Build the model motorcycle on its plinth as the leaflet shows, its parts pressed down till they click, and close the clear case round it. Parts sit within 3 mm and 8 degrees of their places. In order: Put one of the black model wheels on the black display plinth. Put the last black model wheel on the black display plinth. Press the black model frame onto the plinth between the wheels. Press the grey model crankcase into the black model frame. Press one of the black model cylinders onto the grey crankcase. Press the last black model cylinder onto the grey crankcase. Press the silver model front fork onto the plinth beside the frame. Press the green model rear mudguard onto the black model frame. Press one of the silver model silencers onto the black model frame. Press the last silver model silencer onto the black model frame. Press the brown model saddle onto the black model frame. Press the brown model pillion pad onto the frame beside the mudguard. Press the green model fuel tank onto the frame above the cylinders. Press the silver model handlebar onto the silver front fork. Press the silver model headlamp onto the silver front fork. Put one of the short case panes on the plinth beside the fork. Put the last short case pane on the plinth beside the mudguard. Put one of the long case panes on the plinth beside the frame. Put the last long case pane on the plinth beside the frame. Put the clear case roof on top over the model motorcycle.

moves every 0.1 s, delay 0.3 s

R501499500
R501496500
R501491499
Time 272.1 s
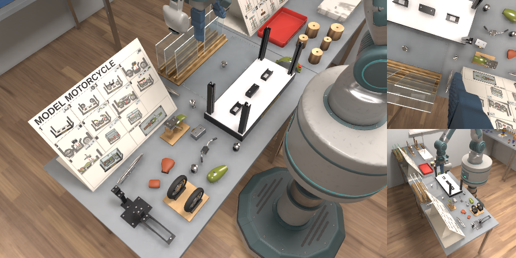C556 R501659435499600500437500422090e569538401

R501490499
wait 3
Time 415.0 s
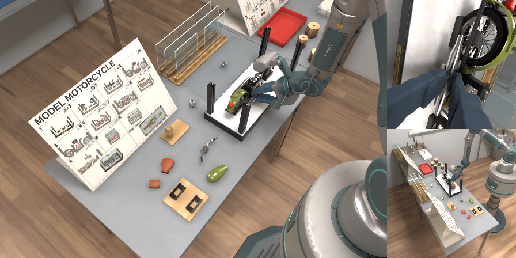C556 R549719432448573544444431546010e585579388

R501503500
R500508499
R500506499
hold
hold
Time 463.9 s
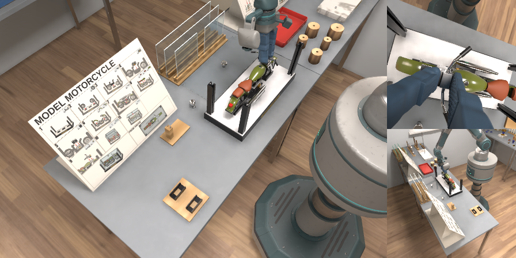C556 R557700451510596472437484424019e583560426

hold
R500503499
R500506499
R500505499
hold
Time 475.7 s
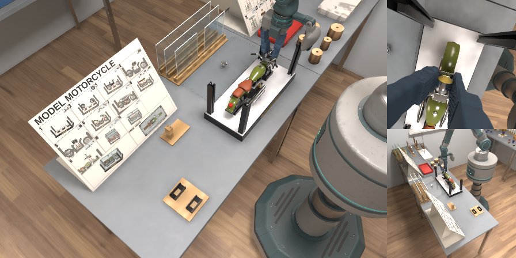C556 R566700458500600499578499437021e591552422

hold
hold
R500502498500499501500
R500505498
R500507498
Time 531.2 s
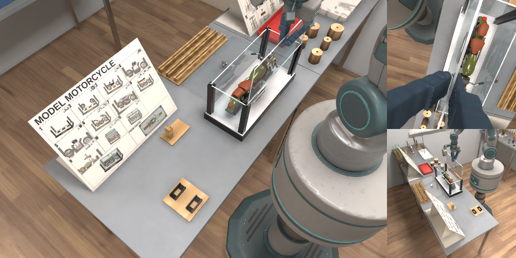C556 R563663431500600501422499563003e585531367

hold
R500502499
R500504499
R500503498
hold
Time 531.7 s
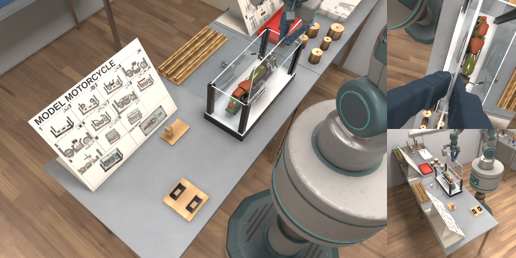C556 R563663431500600501422499563003e585531368

hold
hold
R500511499
R500525499
R500535500
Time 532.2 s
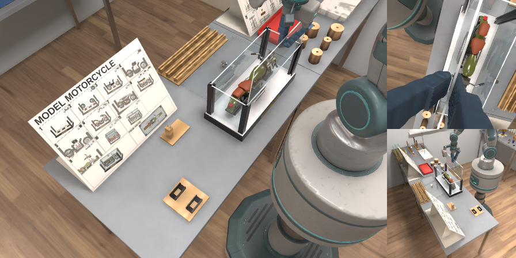C556 R563664431500600501422499563003e585531369

R500538499
R500540499
R500540499
R500537499
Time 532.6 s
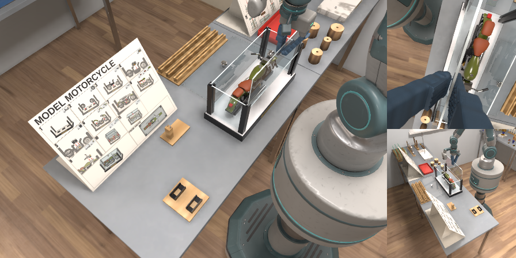C556 R563674431500600501422500563003e582534378

R499531499
R499521499
R499513499
R500509500
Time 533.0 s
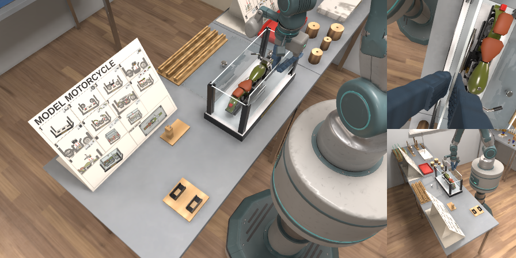C556 R563692431500600501422499563003e576541394

R500507500
hold
R499500499
hold
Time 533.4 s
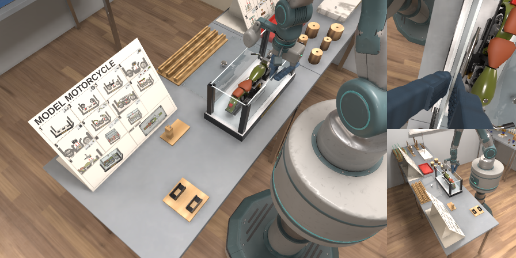C556 R563700431500600501422499563003e573546402

hold
R499501499500500500514
R499501499500500500512
hold
hold
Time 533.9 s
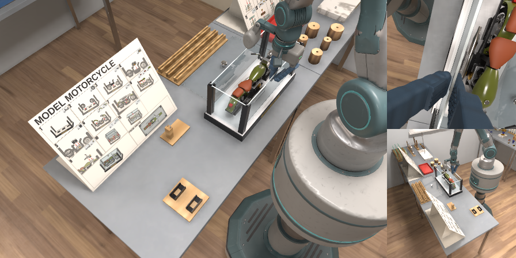C556 R563701431500600501422499563003e573547403

hold
hold
R500498500
R496498503
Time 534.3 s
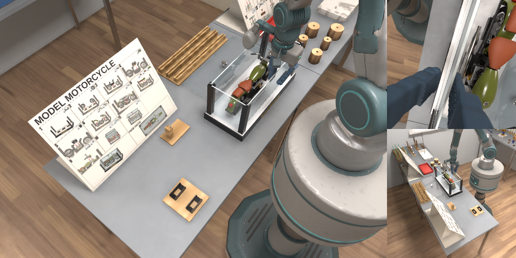C556 R562702432500600501422499563018e572547403

R495493503
R497484500
R499476499
R499473500
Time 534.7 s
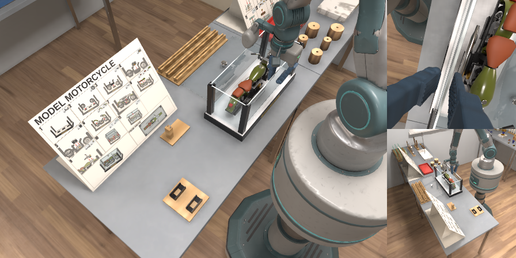C556 R562701433500600501422499563018e572547403

R495477507500500500523
R488486516
R480491527
R472492538
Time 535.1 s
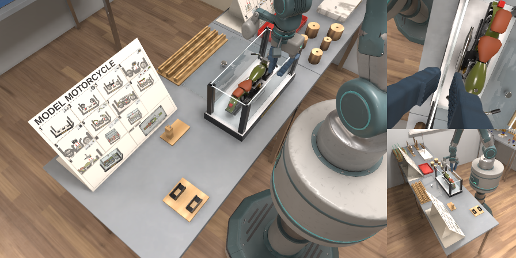C556 R561692433500600501422499563018e575542396

R467492545
R465494547
R464497548
R464500548
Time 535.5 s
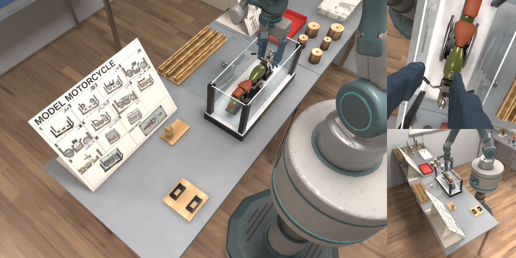C556 R551687447500600500422500563041e572543397

R464504548
R466509546
R470517539
R477527530
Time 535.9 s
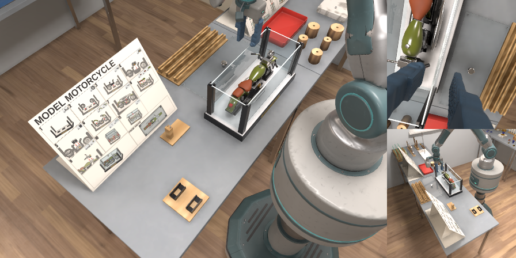C556 R535687468500600500422500563041e564552407

R485536520
R492543510
R497547504
R499549500
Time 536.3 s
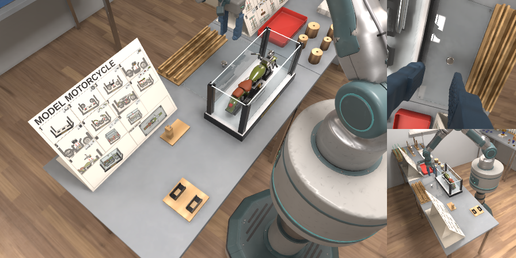C556 R524696484500600500422500563041e556567419

R500544498
R501535498
R501521498
R501508499500500500500
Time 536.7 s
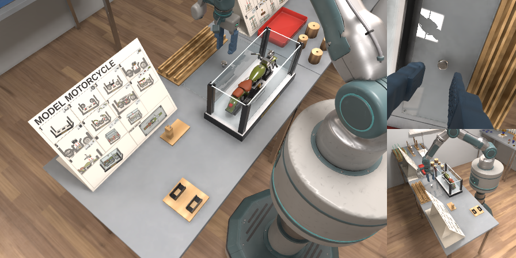C556 R522717486500600500422500563041e552581428

R500500498
hold
hold
hold
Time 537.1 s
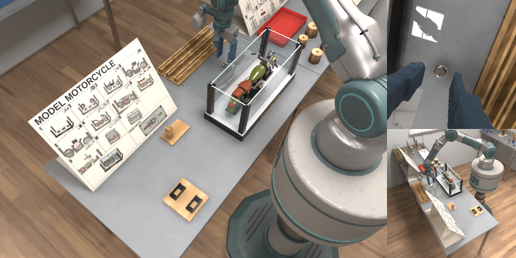C556 R522725486500600500422500563041e550588431

R501508499
R502518498
R502523498
R501519499
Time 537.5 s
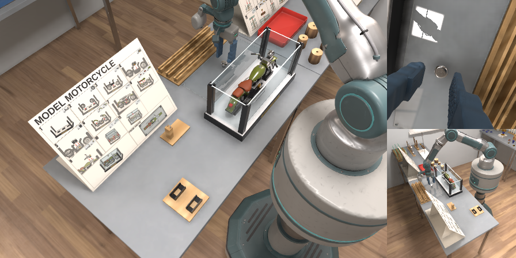C556 R522725486500600500422500563041e550588431

R502513497
R503506496
hold
hold
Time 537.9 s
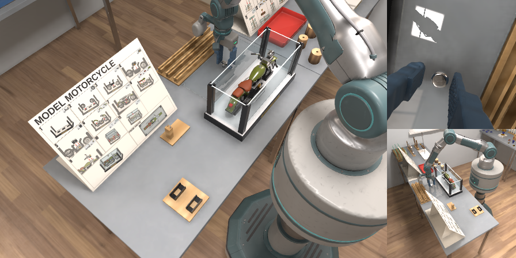C556 R523734486500600500422500563041e549594434

hold
R500498499500500500473
hold
hold
hold
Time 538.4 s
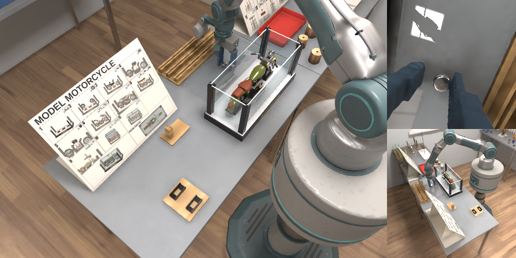C556 R523736485500600500422500563041e549595434

hold
hold
hold
hold
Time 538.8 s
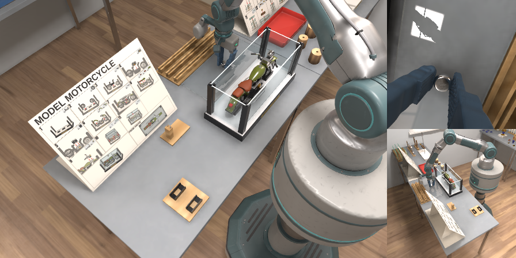C556 R523736485500600500422500563025e549595434

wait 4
R501484498
R501469499
R500451499
R500441499
R500435499
R500435499
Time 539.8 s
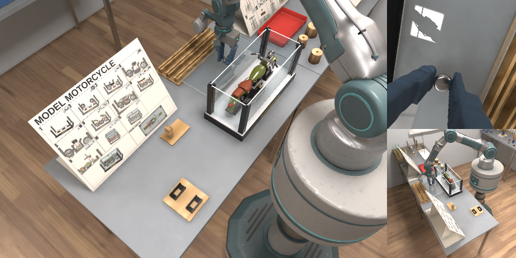C556 R523728485500600500422500563025e550591432

R501437497
R503440494
R506453488
R510467482500500500500
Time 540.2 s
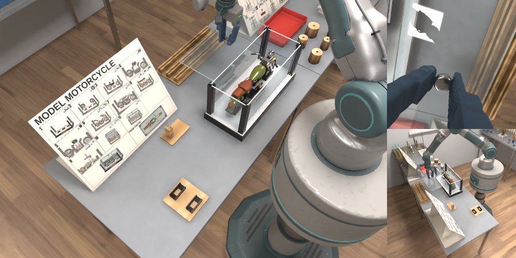C556 R523701485500600500422500563025e554573424

R515479474
R519485466
R524490457
R527492451
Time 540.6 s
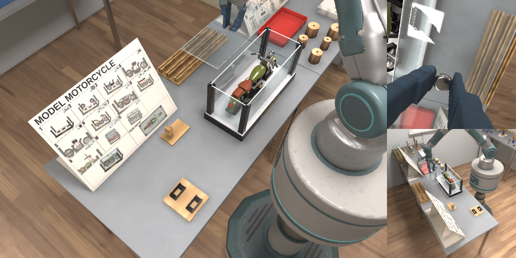C556 R527684479499600501422499563025e559560414

R529493448
R529494448
R524495456
R518497468
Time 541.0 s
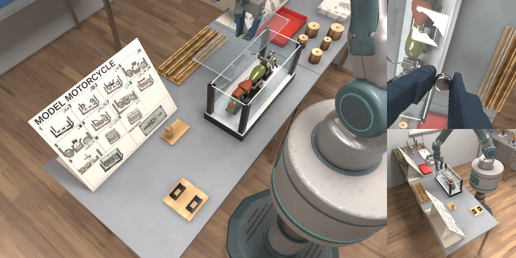C556 R537681461499600501422499563025e565549403

R510504482
R504511492
R501509496
hold
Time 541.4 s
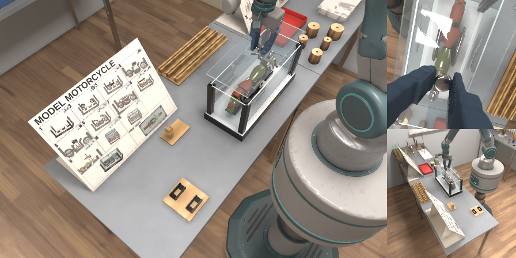C556 R547680445499600501422499563025e571541392

R501497498501500500500
hold
R500498499
hold
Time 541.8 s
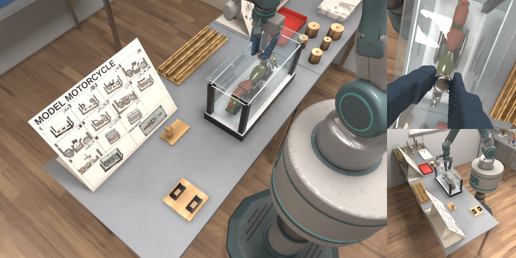C556 R547683444500600500422500563025e571542393

hold
R500505499499500500500
R500511498
R500511499
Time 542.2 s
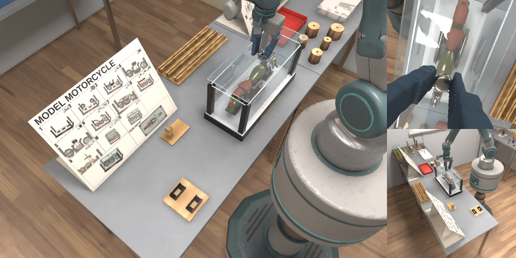C556 R547683444500600501422499563025e571542393

R500508499
R500507498500500500500
R501507498
hold
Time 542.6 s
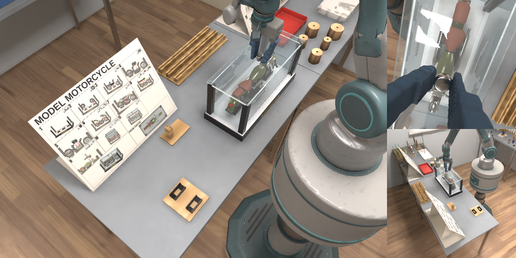C556 R547688444500600500422500563025e569544397

hold
R500500498
R500493498
R500486498
R501483498
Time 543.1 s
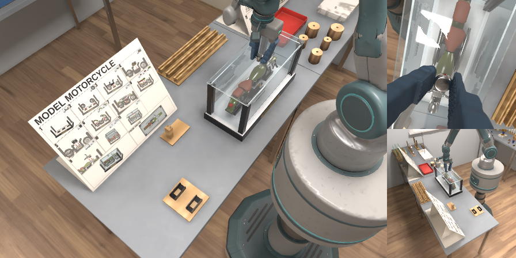C556 R547688444500600500422500563025e569545398

R501488498
hold
hold
hold
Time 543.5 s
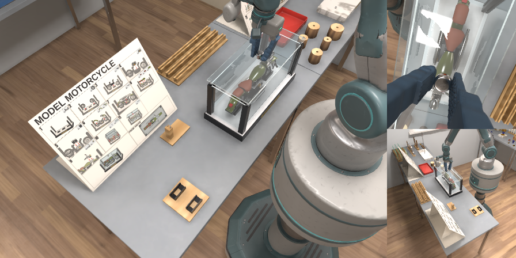C556 R547684444500600500422500563025e570542394

hold
R500504498
R500510498
R500511498
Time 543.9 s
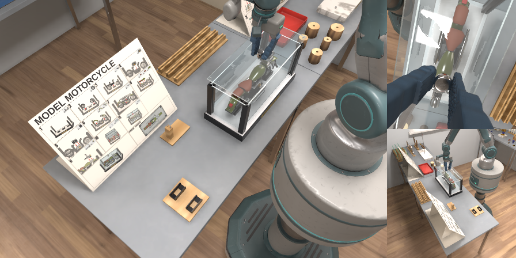C556 R547684444500600499422500563025e571542394

R501508499
R501506498
R501506498
R501507498
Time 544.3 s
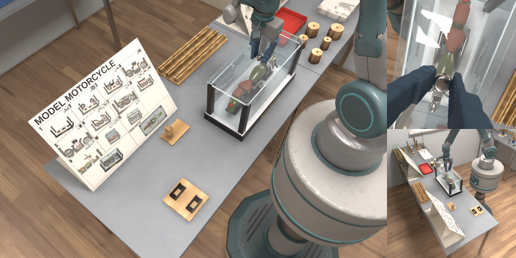C556 R547688444500600499422500563025e569544397

hold
hold
R501500498
R501493498
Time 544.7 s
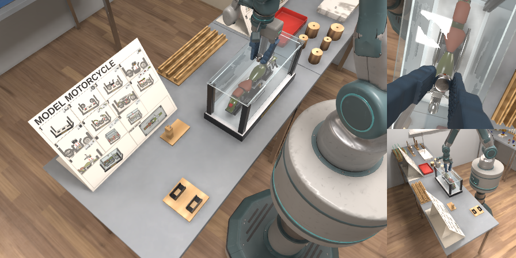C556 R547688444500600500422500563025e569544398

R501486498
R501482498
R500487498
hold
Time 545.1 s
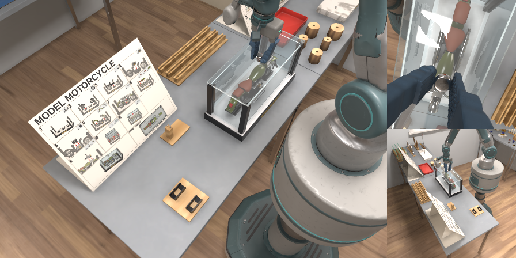C556 R547687444500600499422500563025e569544397

hold
hold
R501505499
R501511499499500499500
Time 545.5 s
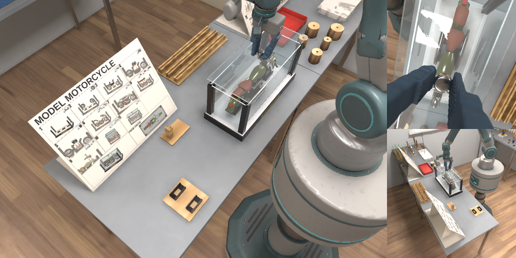C556 R547683443500600500422500563025e571542394

R500511499
R500508499500500500500
R500507498
R501507498
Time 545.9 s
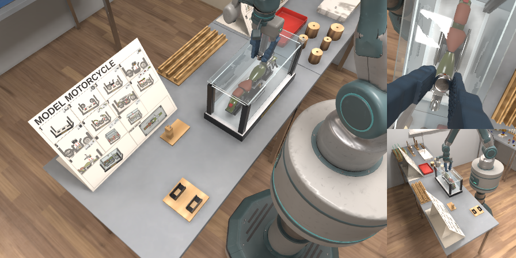C556 R547687444501600498422501563025e570543396

hold
R500508498
hold
hold
